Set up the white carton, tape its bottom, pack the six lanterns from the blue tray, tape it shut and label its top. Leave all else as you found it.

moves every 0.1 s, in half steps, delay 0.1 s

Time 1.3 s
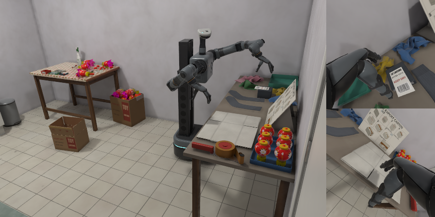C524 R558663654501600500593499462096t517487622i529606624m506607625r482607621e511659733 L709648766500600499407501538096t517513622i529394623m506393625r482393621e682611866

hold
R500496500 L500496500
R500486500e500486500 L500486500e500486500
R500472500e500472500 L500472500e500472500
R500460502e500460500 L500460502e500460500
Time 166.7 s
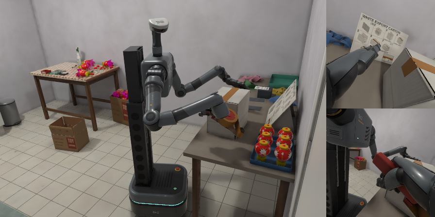C524 R547661576458581540513462591000t520547619i524538578m506534575r488525571e480636532 L625664675484548414402485511028t558397574i533357596m506347602r478356597e523668720

R483582438476482487500e507446475 L503536492494488513500
R484578440476482487500e508466485 L499516494m500500499
R487564449480484489500e507484493 L498506498500498500500
R491542467487488492500
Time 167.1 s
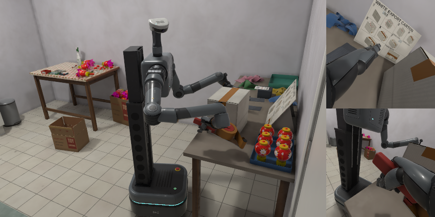C524 R543680561458588521499477597000t520547619i524538578m506534575r488525571e481628528 L626670674486543411403477504028t558397574i533357596m506347601r478356597e521669718

R496522482491494493500
hold
R500498500
hold
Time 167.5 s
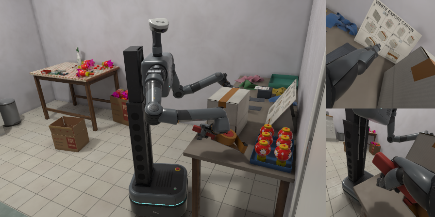C524 R542684558459590515495481598000t520547619i524538578m506534575r488525571e481628528 L626670674487543411403477503028t558397574i533357596m506347601r478356597e521669718

R500498500497500496500
hold
R500496500497500494500
hold
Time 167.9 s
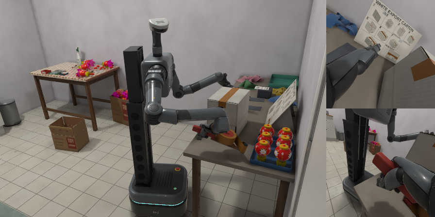C524 R542684558459590514495482598000t520547619i524538578m506534575r488525571e481628528 L626670674487543411403477503028t558397574i533357596m506347601r478356597e521669718

L500498502
R500512502500502498500
R500536502500504500500
R500552502498506502500
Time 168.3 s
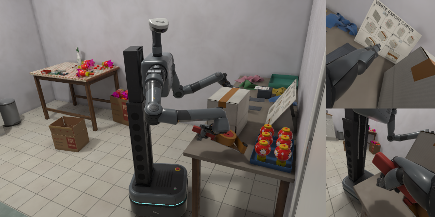C524 R542688558458590515496482598000t520547619i524538578m506534575r488525571e482630529 L626670674487543411403477504028t558397574i533357596m506347601r478356597e521669718

R500558502498506502500
R501550504500504500500
R500530502500502498500
R498516500
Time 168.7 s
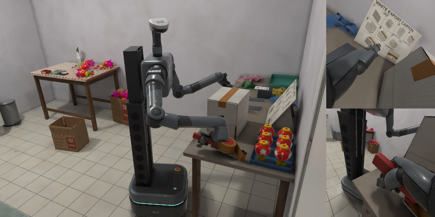C524 R543698558458590515499483599000t519546619i524538578m506534575r488525570e483635531 L626670674487543411403477504028t558397574i533357596m506347601r478356597e521669718

hold
hold
hold
hold
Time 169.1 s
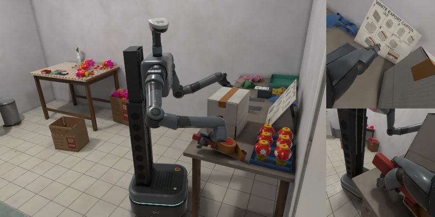C524 R543699558459590514499484599000t519546619i524538578m506534575r488525570e482635531 L626670674487543411403477504028t558397574i533357596m506347601r478356597e521669718

R498502500503500510500t500508497i500498496m500500498r500500498
Rt501500500i500499500m500500499r500500499
Rt500499500i500500499m500501500r500501500
Ri500501500m500501501r500501501
Rt499501500m500502501r500502501
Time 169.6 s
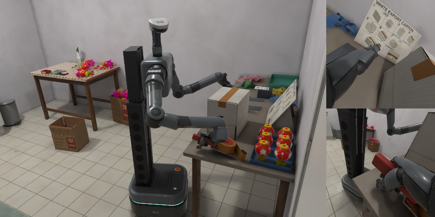C524 R542699558458589514499484599000t520542620i524538580m506534576r488525571e483635531 L626670674487543411403477504028t558397574i533357596m506347601r478356597e521669718

Rt499499500i500502502m500503504r500503504
Rt498483503i501517531m500520532r499522532
Rt497473503i503540542m500534541r497544544
Rt498472502i504552534m500536535r497542536
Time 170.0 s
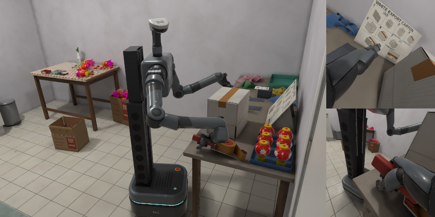C524 R542699558456589515499483599000t518533622i524545601m506543598r488536593e484635532 L626670674487543411403477503028t558397574i533357596m506347601r478356597e521669718

Rt499485501i504545512m500525516r498526515
Rt500496500i501514502m500513505r499515505
Ri499493500m500508502r499510503
Ri499486500r499508502
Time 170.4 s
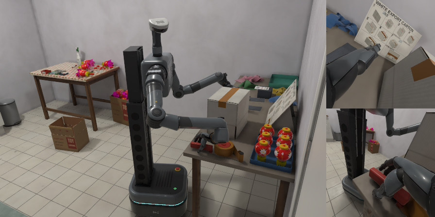C524 R542699558456588516500482598055t517513624i528592625m506576623r485575619e484635532 L626670674487543411403477504028t558397574i533357596m506347601r478356597e521669718

Ri499491500r500504501
Rt500499500m500502501
Rr500501500
Rr500501500
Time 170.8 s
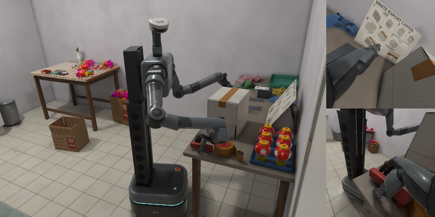C524 R542699558456588516500482598052t517513624i527580625m506581624r484581621e484635532 L626670674487543411403477504028t558397574i533357596m506347601r478356597e521669718

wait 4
R498500500
hold
hold
hold
R500482500t500505500i500495500m500495500r500495500
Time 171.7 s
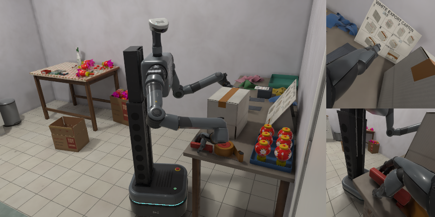C524 R542699558456588516500482598052t517513624i527580625m506581624r484581621e484635532 L626670674487543411403477504028t558397574i533357596m506347601r478356597e521669718

R500462500
R502438502502502500500t500505500m500495500r500495500
R507422505508506497500m500499500
R516426512515514492500t500508499i500495500m500498500
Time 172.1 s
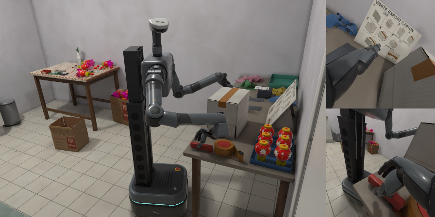C524 R543687559457588518501480598042t517518624i526576625m506576624r485576621e481631529 L626670674487543411403477504028t558397574i533357596m506347601r478356597e521669718

R527442521525524489500t500501500i500499500m500499500
R537466531534534485500
R546482538544540480500e472534518
R546490540545542478500
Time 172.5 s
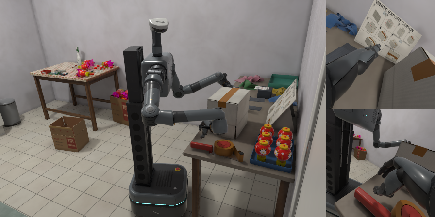C524 R551678566474585546518457588039t517519624i526575625m506575624r485575621e476633531 L626670674487543411403477504028t558397574i533357596m506347601r478356597e521669718

R548492542545544478500
R546494544545544478500
R546494544545542478500
R544494542541540478500
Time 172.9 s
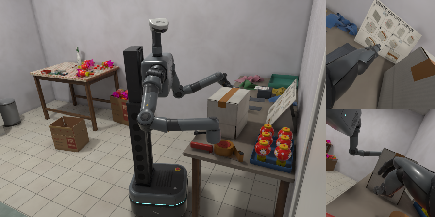C524 R562675576506566575533428561039t517519624i526575625m506575624r485575621e470646540 L626670674487543411403477504028t558397574i533357596m506347601r478356597e521669718

R540494541538538481500
R528496530528528484500
R519498520519518489500e492524531
R510500511509510495500
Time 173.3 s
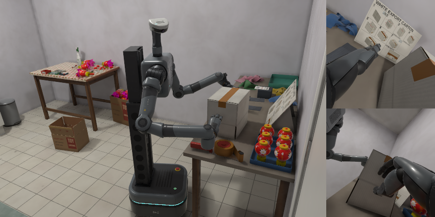C524 R569674583529547583534413536039t517519624i526575625m506575624r485575621e466655550 L626670674487543411403477504028t558397574i533357596m506347601r478356597e521669718

hold
R500500500
hold
Li500501501
Lt502504504i499511512m500508508r500502502
Lt501515510i495539528m500545524r503525518
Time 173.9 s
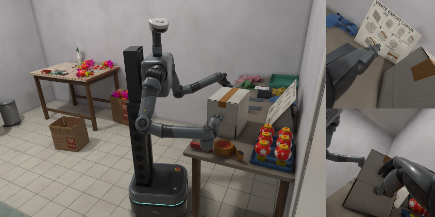C524 R570674583531545584534412535039t517519624i526575625m506575624r485575621e466655550 L626670674487543411403477504028t558397574i533358597m506347601r478356597e521669718

Lt493528513i492571529m500590509r507569520
Lt480539509i492579515m500594471r508595486
Lt467545498i495554501m500560451r506574453
L500500500t474533495r502534453
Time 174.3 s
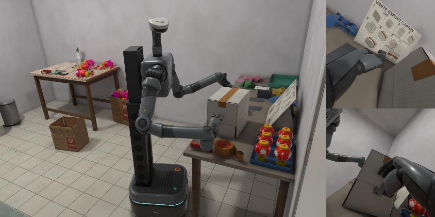C524 R570674583531545584534412535039t517519624i526575625m506575624r485575621e466655550 L626670674487543411403477504000t546430587i525435628m506448599r486444605e521669718

Lt486517497i499507498r500506476
Lt490503493i500502499r500500492
Ri500502500m500493500r500503500 Lt496502497i500504499m500500499
Rm500494501 Lt498502499i500502500
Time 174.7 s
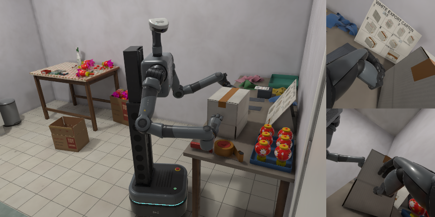C524 R570674583531545584534412535039t517519624i526575625m506575624r485575621e466655550 L626670674487543411403477503000t525453582i524452624m506456576r487460567e521669718

Rm500489496r500503500 Lt499502499i500502500
Ri500501500m500489496 Li500501500
Rm500489496
Rm500490495
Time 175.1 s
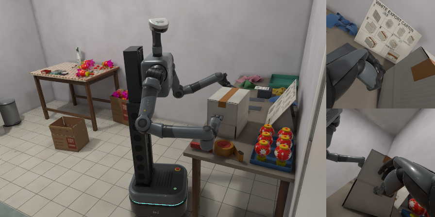C524 R570674583531545584534412535035t517519624i526577625m506563622r485578621e466655550 L626670674487543411403477504000t524456580i524453624m506456575r487459567e521669718

Rm500490495 Li500501500
Rm500491494
Rm500491494
Rm500492494
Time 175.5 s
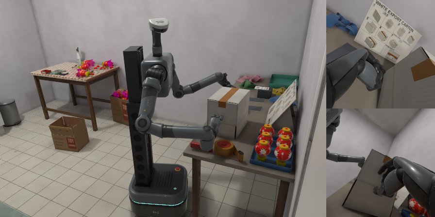C524 R570674583531545584534412535028t517519624i526577625m506549615r485579621e466655550 L626670674487543411403477504000t524456580i523453624m506456575r487459567e521669718

Rm500493496
hold
Rm500498499
L500500498
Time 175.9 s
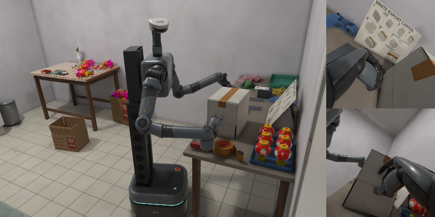C524 R570674583531545584534412535024t517519624i526577625m506541610r485579621e466655550 L626670674487543411403477504000t524456580i523453624m506456575r487459567e521669718

R505500505 L498500488e501500506
R510500511 L496500474e499500510
R514500516 L492500459500502500500e497500508
R519500520500502500500 L490500445e497502494
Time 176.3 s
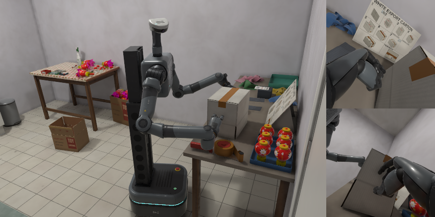C524 R572674586531545584534412535024t517519624i526577625m506541609r485579621e467656550 L625670669486543411403477504000t524456580i523453624m506456575r487459567e521669720

R521500523 L488500443e496504486
R522498525 L487500447e495502497
R520498526 L484500460500500500500e495498511
R516500526 L484500470e493500509
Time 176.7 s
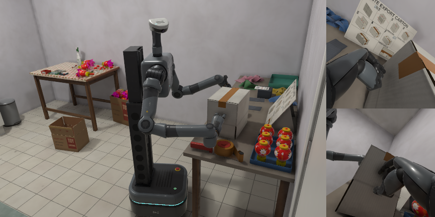C524 R576674591532545583534412534024t517519624i526577625m506541609r485579621e470657551 L622670658485543411403477505000t524456580i523453624m506456575r487459567e520669719

R513500522 L487500480
R511500519i500503501r500502501 L487500478
R508492517500500502500i501506501r500505502 L489492477i500504499
R506482515501500504500i501509501r499507502 L489480477
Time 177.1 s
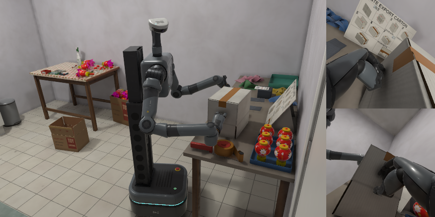C524 R578672592533545583534412534021t517519624i526571624m506541609r485573620e471658552 L622669657488544411403477502000t524456580i524443627m506456575r487459567e518670720

R504468516506498511500i501511501r499511501 L491468479i499510497
R502458516513498520500 L493460479498508500500i499512497
R502458516520500532500i501511501e493482481 L495464478i499513496
R502464518526500539500r499511501e491482481 L497470478500510500500i499514496
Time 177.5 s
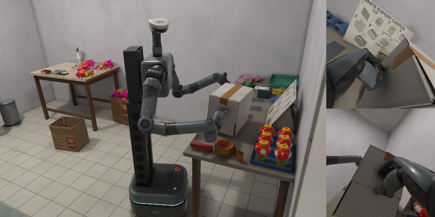C524 R577665593528541587547415525021t517519624i526571623m506541609r485574619e468655549 L622662657487543411403477503000t524456580i524442627m506456575r487459567e522669720

R500472518526500543500r499511501e490494497 L497476476i499516495
R500476518528500543500i501511501e488500504 L497482476498510500500i498518494
R500482518528500543500e490498501 L497490478i498518494
R503490520530500542500r499509501e491502507 L495498476498510500500i499517494
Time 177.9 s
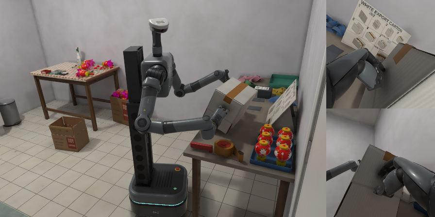C524 R576659594520530593571430507021t517519624i526571623m506541609r485575618e464654549 L624658656485544411403477505000t524456580i524447626m506456575r487459567e525667720

R502498518530500540500e493500505 L495504476i499518493
R502502518530498542500i501511502r499508502e494496497 L495510476498510500500i499517493
R502510518530498542500i501511502r499507502e495502505 L494518475i499516493
R505514520530498542500r500505502e495504507 L496526474500510500500i499515493
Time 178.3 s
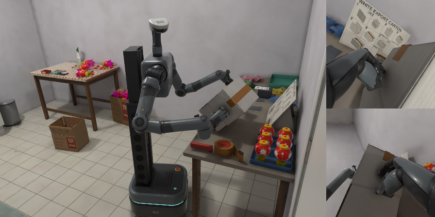C524 R576660594515514598589455492020t517519624i526569622m506541609r485574618e461654551 L626660655482543412403477508000t523456581i523453624m506456575r487459567e527667720

R505514520530500540500i501511502e496498499 L495526476
R504512518532500540500i501511502e496496499 L495522476498508500500
R504504518532500540500i501511502e496498501 L494514475498508500500
R506496517532498540500 L494506475500508500500
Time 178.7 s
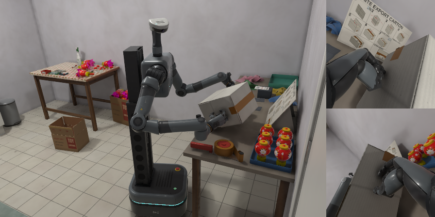C524 R576662595517496599598486483019t517519624i525567622m506541609r485573618e458653551 L627665655480543412403477510000t523456581i523455623m506456575r487459567e528666720

R506492517532498540500i501511502r499508502 L494502475500508500500
R508490515533500538500r499509502e498488488 L494502475500508500500i499511495
R508490515533500538500r499510502e499488490 L493502475498508500500
R508488515533500538500i501511502r499511501 L493502477498508500500i499511495
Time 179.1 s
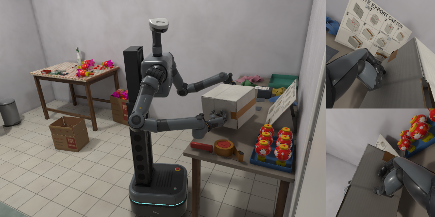C524 R577661595522479595596519482019t517519624i525567622m506541609r485573618e456648548 L629665654478544413404477513000t523457581i523454624m506456575r487459567e530665719

R508488515533500538500e505480479 L495502476500508500500
R510490515535500538500i501511502e505482481 L495500476500508500500i499511495
R510492513535500536500r499509502e508484483 L495500476498508500500
R510492513535500536500i501511502r499507502e511480478 L495500476498508500500i499510495
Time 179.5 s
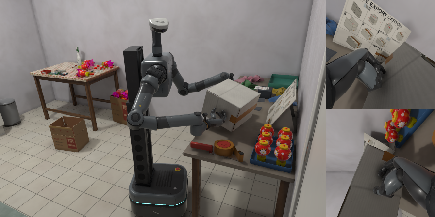C524 R579660594533465588586549487019t517519624i525567621m506541609r485574618e455643543 L630665653476543413404477515000t523457581i523454623m506456575r487459567e533664719

R510492513535500538500r499506502e515476474 L495502476500508500500
R510494513535502538500r500505502e515476476 L495504476500508500500i499511495
R510498511537502537500r500504502e515480480 L495508476498508500500i499511495
R510502511537502535500e518484483 L493510477498508500500
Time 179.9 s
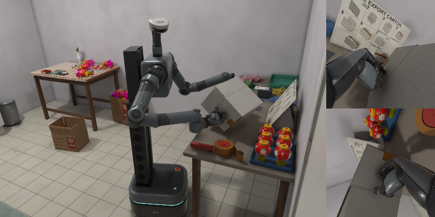C524 R580660593547456577568573501019t517519624i525567621m506541609r485573618e457636538 L632666652474543414404477518000t523457581i523454623m506456575r487459567e535663719

R512506511537502535500i501511502e522486483 L495514476500508500500
R512510511537502535500e522488485 L495516476500508500500
R512520511537502535500e523496491 L495526476i499510495
R511526509537502533500r499506502e520506497 L493532477498508500500
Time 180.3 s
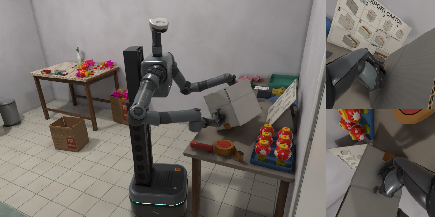C524 R582664593561453564546587520019t517519624i525567621m506541609r485573618e460632534 L633670651472544415405477520000t523457581i523454623m506456575r487459567e537662718

R511530509537502533500i501511502r499507502e520512499 L493536477
R514532510535502532500e522514499 L493538479500508500500
R512530511525502523500r499508502 L491536479
R510524511514502512500 L489532479
